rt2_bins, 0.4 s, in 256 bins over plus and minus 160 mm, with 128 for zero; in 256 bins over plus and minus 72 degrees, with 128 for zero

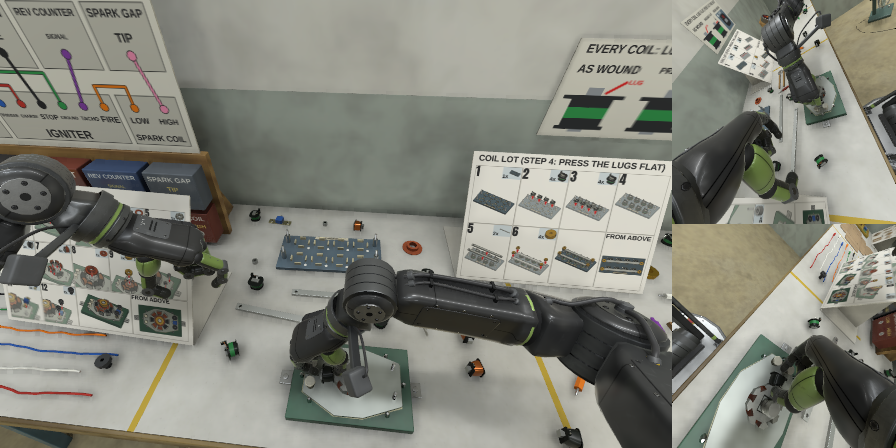R 324 50 855, 1 -21 -98, -2 98 -21, 15, tips 16 26 124, 15 67 125, 7 45 63, -10 43 56, -22 41 51. L 360 256 1005, -1 0 -100, -36 93 0, 37, tips 15 -11 114, 15 -83 115, 6 -43 74, -10 -40 66, -21 -39 60. Base. Head 6 41. Camera 106 11 1382, 75 7 -66, 10 -100 0

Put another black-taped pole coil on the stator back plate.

0 128 129 159 128 128 128 212 128 127 128 128 129 128 128 127 133 128 126 132 128 127 131 128 128 128 128 128 128 155 128 128 128 128 128 128 128 128 128 128 128 128 128 128 128 128 128 128 128 128
